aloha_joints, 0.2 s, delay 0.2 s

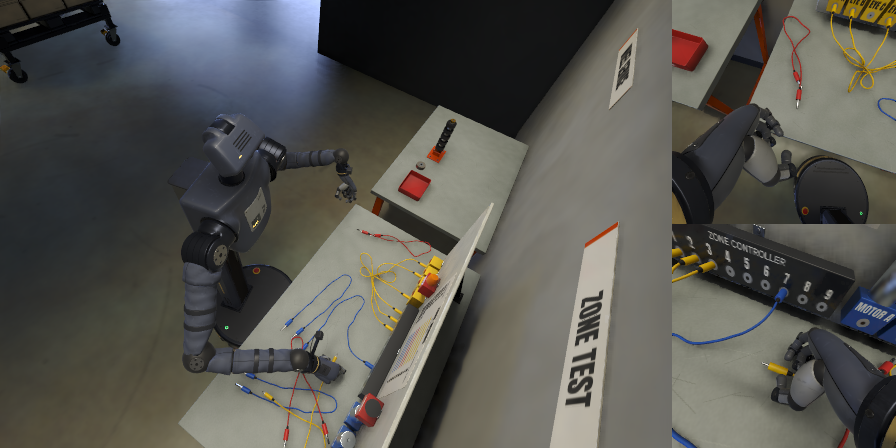R joints 12 48 -31 92 41 -38 47, 544 -297 9, 9 39 -92, 98 -22 0, 14, tips 17 27 106, 17 67 108, 7 44 74, -10 41 66, -22 39 59. L joints -18 38 32 119 63 -93 37, 357 377 139, -18 -59 -79, -84 -33 43, 13, tips 17 -27 106, 17 -67 108, 6 -43 74, -10 -40 66, -22 -39 59. Torso joints 814. Base. Camera 492 -571 1311, -9 57 -82, 95 30 11
[-0.307, 0.656, 0.552, 2.085, 1.101, -1.624, 0.641, 0.14, 0.017, -0.027, 0.106, 0.017, -0.067, 0.108, 0.006, -0.043, 0.074, -0.010, -0.040, 0.066, -0.022, -0.039, 0.059, 0.215, 0.844, -0.540, 1.611, 0.713, -0.662, 0.818, 0.14, 0.017, 0.027, 0.106, 0.017, 0.067, 0.108, 0.007, 0.044, 0.074, -0.010, 0.041, 0.066, -0.022, 0.039, 0.059, 0.814, 0.000, 0.000, 0.000]

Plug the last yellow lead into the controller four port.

[-0.307, 0.656, 0.552, 2.084, 1.102, -1.624, 0.641, 0.14, 0.017, -0.027, 0.106, 0.017, -0.067, 0.108, 0.006, -0.044, 0.074, -0.010, -0.040, 0.066, -0.022, -0.039, 0.059, 0.211, 0.823, -0.548, 1.576, 0.704, -0.633, 0.805, 0.14, 0.017, 0.027, 0.106, 0.017, 0.067, 0.108, 0.007, 0.044, 0.074, -0.010, 0.041, 0.066, -0.021, 0.039, 0.059, 0.814, 0.000, 0.000, 0.000]
